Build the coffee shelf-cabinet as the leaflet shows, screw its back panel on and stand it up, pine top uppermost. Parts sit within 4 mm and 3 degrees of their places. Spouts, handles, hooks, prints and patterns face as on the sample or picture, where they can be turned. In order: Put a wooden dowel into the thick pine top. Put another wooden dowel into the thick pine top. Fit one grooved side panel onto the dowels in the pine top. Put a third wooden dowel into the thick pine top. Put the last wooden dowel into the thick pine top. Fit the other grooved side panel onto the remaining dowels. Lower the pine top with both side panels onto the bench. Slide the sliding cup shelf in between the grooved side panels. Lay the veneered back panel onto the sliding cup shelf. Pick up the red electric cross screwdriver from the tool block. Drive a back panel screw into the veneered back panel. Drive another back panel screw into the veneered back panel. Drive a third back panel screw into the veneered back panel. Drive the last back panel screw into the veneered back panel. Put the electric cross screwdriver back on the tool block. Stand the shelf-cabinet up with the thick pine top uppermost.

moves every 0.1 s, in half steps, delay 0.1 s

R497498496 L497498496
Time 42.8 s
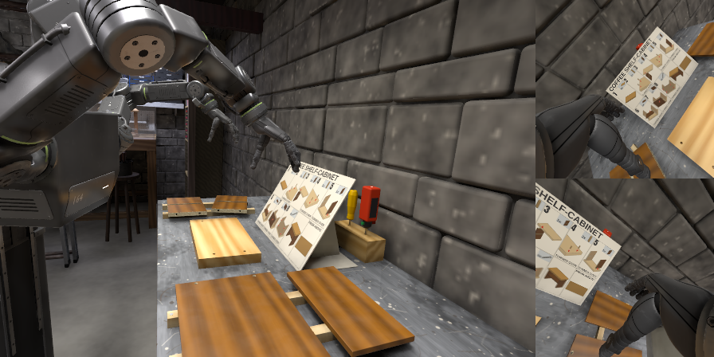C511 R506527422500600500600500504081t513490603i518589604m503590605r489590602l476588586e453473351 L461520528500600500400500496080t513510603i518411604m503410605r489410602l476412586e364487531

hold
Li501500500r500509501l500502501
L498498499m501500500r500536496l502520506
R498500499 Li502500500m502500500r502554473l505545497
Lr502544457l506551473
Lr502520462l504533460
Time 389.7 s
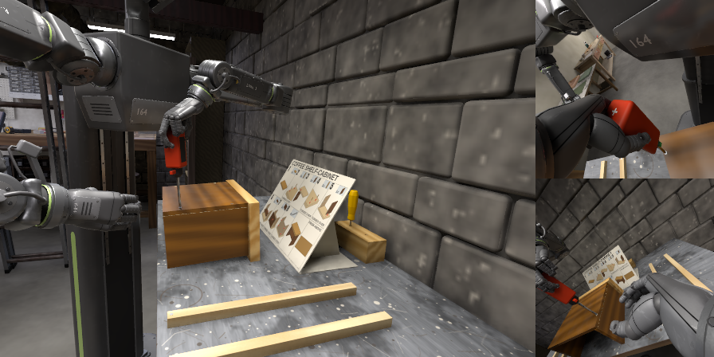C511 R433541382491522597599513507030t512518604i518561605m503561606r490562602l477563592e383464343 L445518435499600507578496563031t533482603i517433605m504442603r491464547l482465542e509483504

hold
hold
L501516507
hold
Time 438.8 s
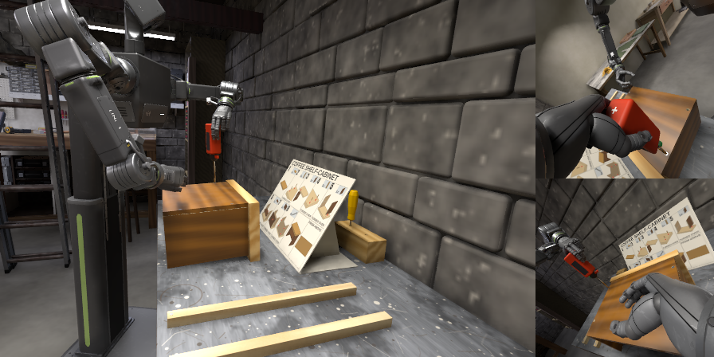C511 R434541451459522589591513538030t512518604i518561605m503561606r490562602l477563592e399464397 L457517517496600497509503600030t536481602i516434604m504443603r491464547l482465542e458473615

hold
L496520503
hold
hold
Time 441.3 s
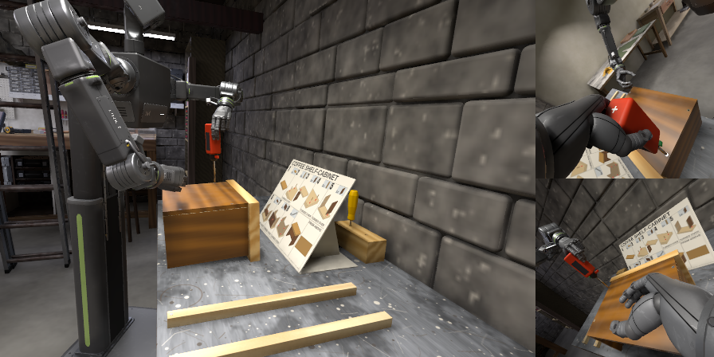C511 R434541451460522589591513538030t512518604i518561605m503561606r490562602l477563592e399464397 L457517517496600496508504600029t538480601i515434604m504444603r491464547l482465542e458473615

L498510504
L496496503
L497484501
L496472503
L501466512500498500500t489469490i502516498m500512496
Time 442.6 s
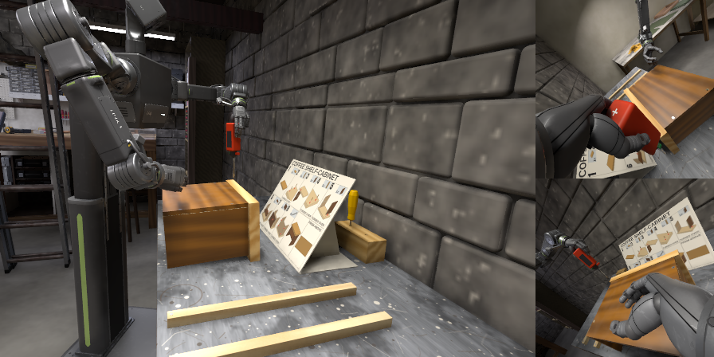C511 R435541451459522589591513538030t512518604i518561605m503561606r490562602l477563592e399464397 L474516541497600493469506595031t533482603i517434605m505441604r491464547l482465542e442472634

L588532603499444502500t496470489i500516497m500512495
L591534602499446502500
L592536600498446499500
L592536600498446499500e484504510
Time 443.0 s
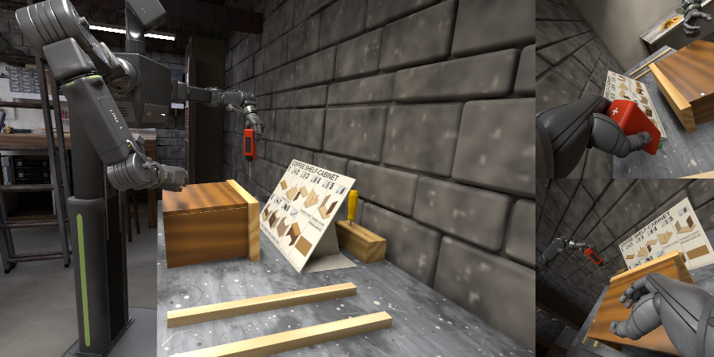C511 R434541451460522589591513538030t512518604i518561605m503561606r490562602l477563592e399464397 L489522559498600491440506580030t534481602i516434605m504442604r491464547l482465542e433474641

L593536598498448499500
L594536597498448499500
L595540595498450499500
L593540594498452499500
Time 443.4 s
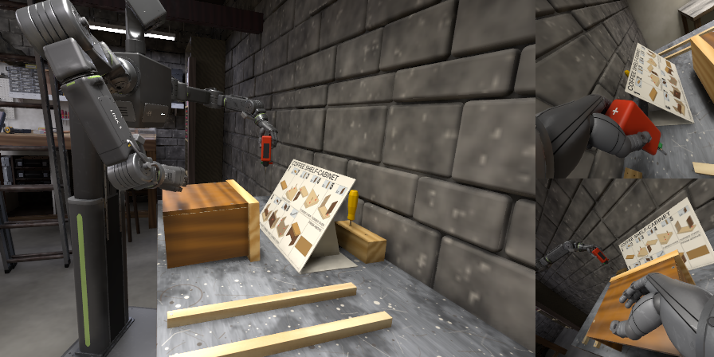C511 R435541451460522589591513538030t512518604i518561605m503561606r490562602l477563592e399464397 L506529576501599489418507558030t535481602i516434605m504442604r491464547l482465542e430476643

L592540596498452499500
L592538596498454499500
L592538596500456500500
L588538591500458500500e544514467
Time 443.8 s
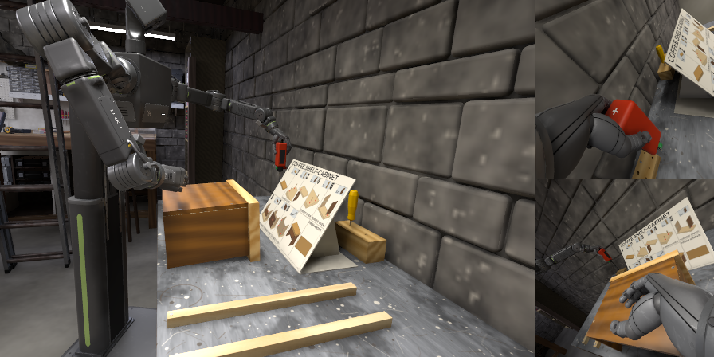C511 R435541451460522589591513538030t512518604i518561605m503561606r490562602l477563592e399464397 L522536592503599488406507533030t535481602i516434605m504442604r491464547l482465542e433478641

L580536585500462500500e543516466
L565528570498468499500e537514468
L549520553499476497500e530514473
L527508530
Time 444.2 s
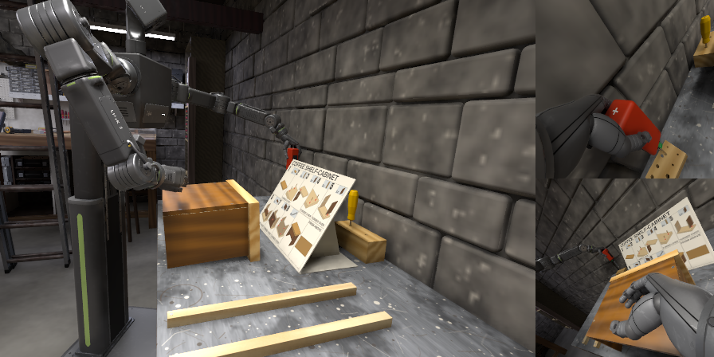C511 R435541451459522589591513538030t512518604i518561605m503561606r490562602l477563592e399464397 L535542607505599489401506512030t535481602i516434605m504442604r491464547l482465542e440481636

hold
hold
L499496497
hold
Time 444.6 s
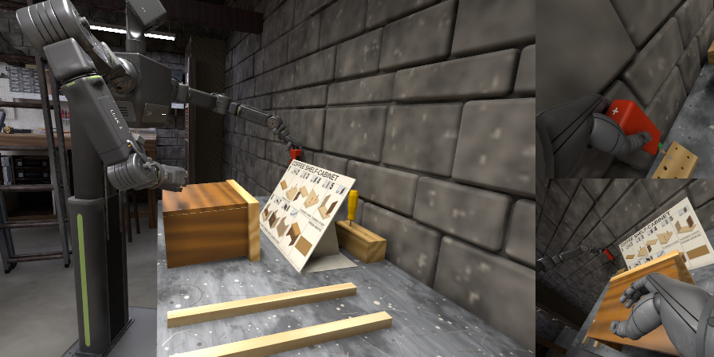C511 R434541451459522589591513538030t512518604i518561605m503561606r490562602l477563592e399464397 L538543610506599489401507508030t535481602i516434605m504442604r491464547l482465542e442482634

L499500497
L497508496
L497516496
L497522496502500501500
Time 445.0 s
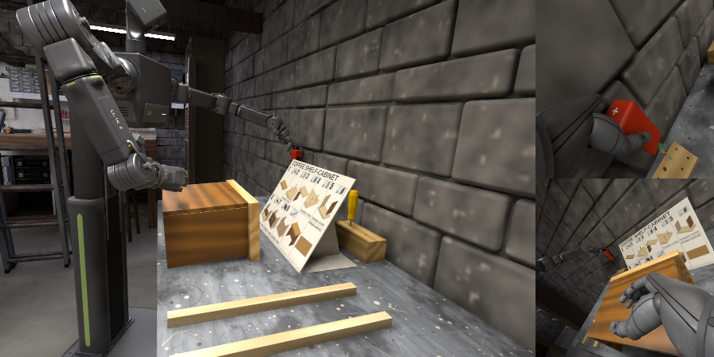C511 R435541451459522589591513538030t512518604i518561605m503561606r490562602l477563592e399464397 L538545609506599489401507508030t535481602i516434605m504442604r491464547l482465542e442482634

L497522496
hold
hold
hold
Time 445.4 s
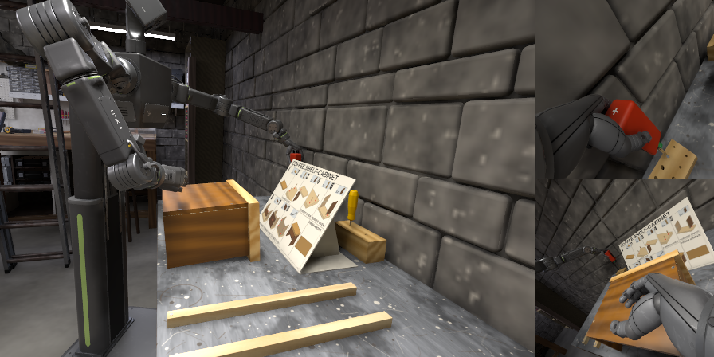C511 R435541451459522589591513538030t512518604i518561605m503561606r490562602l477563592e399464397 L538548609505599490401506508030t535481602i516434605m504442604r491464547l482465542e443484632

hold
L497496501
hold
L497498501
L495498502
L495500502
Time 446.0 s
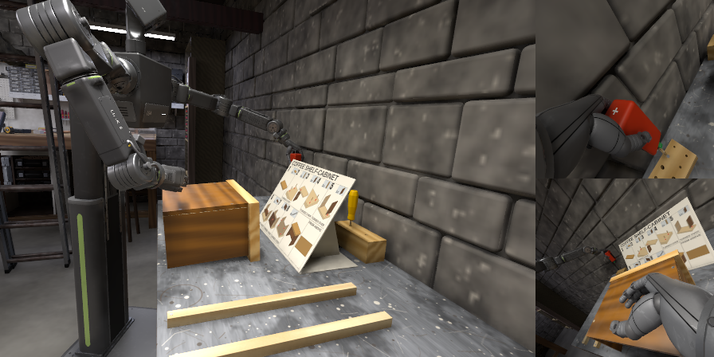C511 R435541451459522589591513538030t512518604i518561605m503561606r490562602l477563592e399464397 L538549609505599490401506508030t535481602i516434605m504442604r491464547l482465542e443484632

L495502502
L497506501
L498510499
L498510499
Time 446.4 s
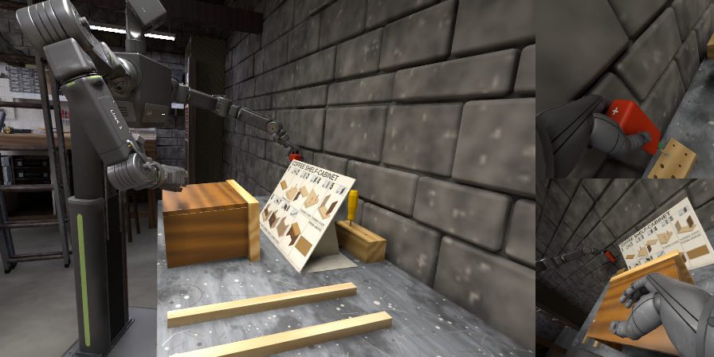C511 R434541451459522589591513538030t512518604i518561605m503561606r490562602l477563592e399464397 L538550609506599490401506508030t535481602i516434605m504442604r491464547l482465542e443485632

L497512501
L497512501
hold
hold
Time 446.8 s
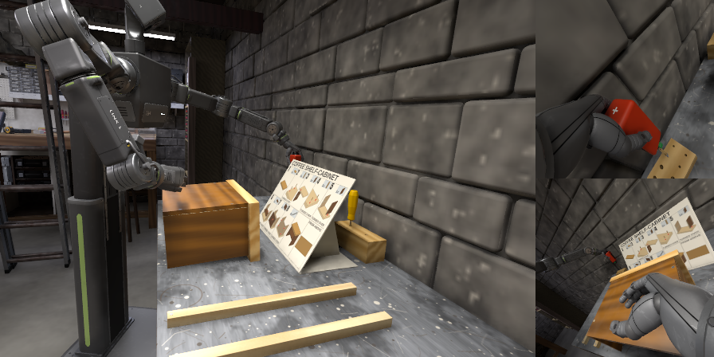C511 R434541451460522589591513538030t512518604i518561605m503561606r490562602l477563592e399464397 L538550609506599490401507508030t536481602i516434605m504443603r491464547l482465542e443485632

hold
Lt494471490m500510496
hold
hold
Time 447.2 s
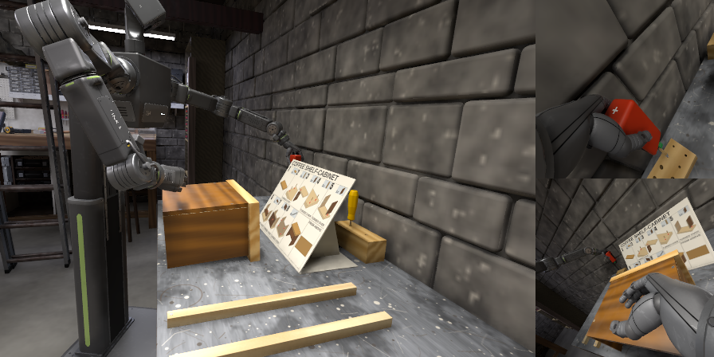C511 R434541451459522589591513538030t512518604i518561605m503561606r490562602l477563592e399464397 L538550609506599490401507508029t536481602i516434605m504443603r491464547l482465542e443485632

hold
hold
hold
hold
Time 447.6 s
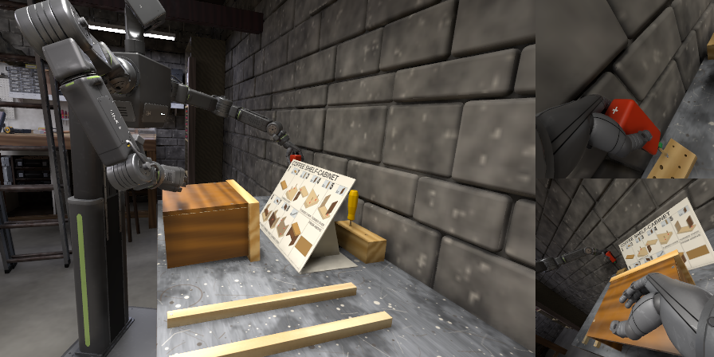C511 R434541451459522589591513538030t512518604i518561605m503561606r490562602l477563592e399464397 L538550609506599490401507508029t536481602i516434605m504443603r491464547l482465542e443485632

hold
hold
hold
hold
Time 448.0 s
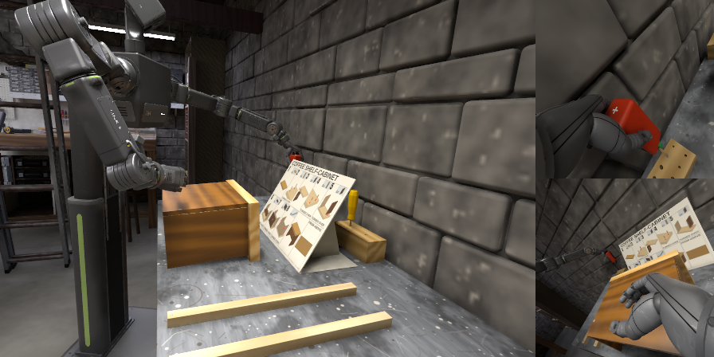C511 R434541451459522589591513538030t512518604i518561605m503561606r490562602l477563592e399464397 L538550609506599490401507508029t537481602i516434605m504443603r491464547l482465542e443485632

hold
L496490503
L497474501
L500454500
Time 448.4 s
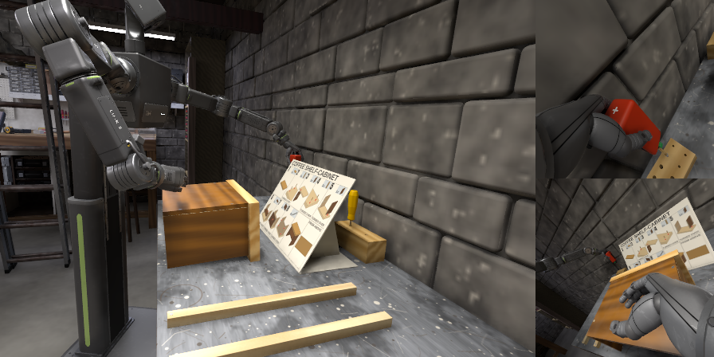C511 R434541451459522589591513538030t512518604i518561605m503561606r490562602l477563592e399464397 L538550609505599490401506508029t536481602i516434605m504443603r491464547l482465542e443485632

L499442497
L491436491500504500500
L477440483500510500500
L453452460500526500500e476476524
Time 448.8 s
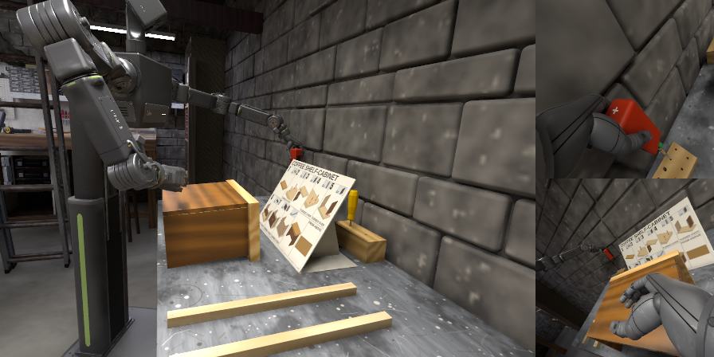C511 R434541451459522589591513538030t512518604i518561605m503561606r490562602l477563592e399464397 L538541608505599490401506509029t536481602i516434605m504443603r491464547l482465542e442482634

L427466437500542500500e469480529
L407472420500556500500
L396472414502562501500
L392470414502566501500
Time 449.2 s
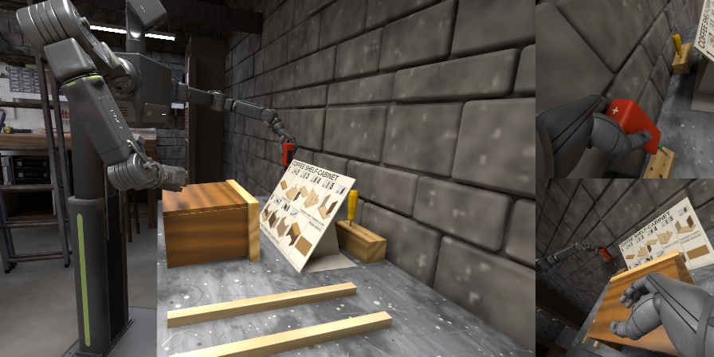C511 R435541451459522589591513539030t512518604i518561605m503561606r490562602l477563592e399464397 L526535598503599490406506533029t536481602i516434605m504443603r491464547l482465542e436479639

L392468414502568501500
L391466416502568501500
L391462416500568500500
L391460416500570500500
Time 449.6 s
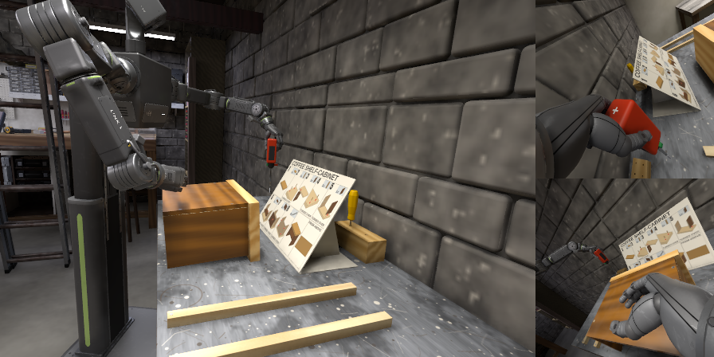C511 R434541451459522589591513539030t512518604i518561605m503561606r490562602l477563592e399464397 L508530583500600491426505567029t536481602i516434605m504443603r491464547l482465542e430477643

L390460417501570503500
L391460416501570503500e508486497
L391460416501568503500
L392460414502566501500
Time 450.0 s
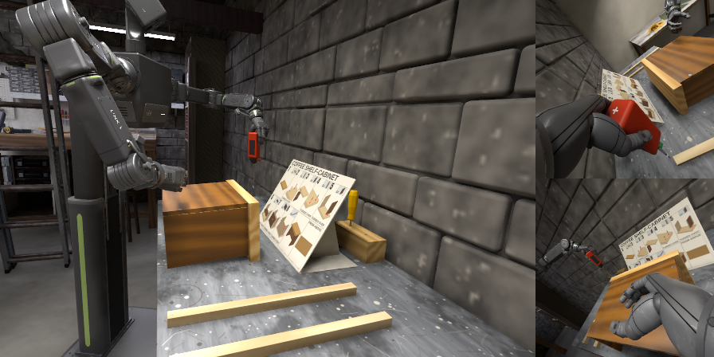C511 R434541451459522589591513539030t512518604i518561605m503561606r490562602l477563592e399464397 L489524569496600494459504591029t536481602i516434605m504443603r491464547l482465542e429476644

L392462414502566501500
L394462413502564501500
L395464411501564503500
L396466410501562503500
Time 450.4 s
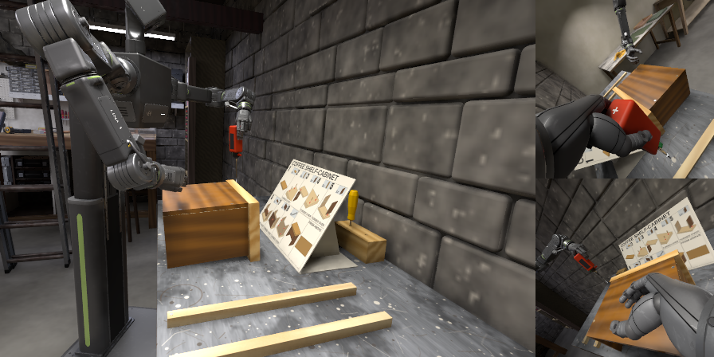C511 R434541451459522589591513539030t512518604i518561605m503561606r490562602l477563592e399464397 L471517554495600497496503600029t536481602i516434605m504443603r491464547l482465542e433474641

L396468405501560503500
L397468403501558503500e577484425
L398472402502556501500
L399474400502554501500
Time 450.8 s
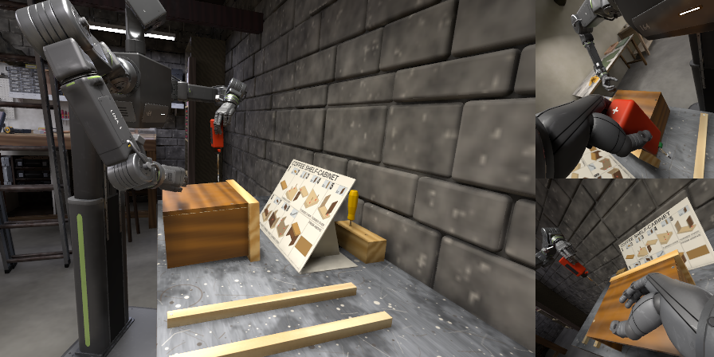C511 R435541451459522589591513539030t512518604i518561605m503561606r490562602l477563592e399464397 L454512538494600501531501595029t536481602i516434605m504443603r491464547l482465542e445473632

L401478401500554500500
L402480399499552502500e575484370
L404480398499550502500
L408484400501544503500
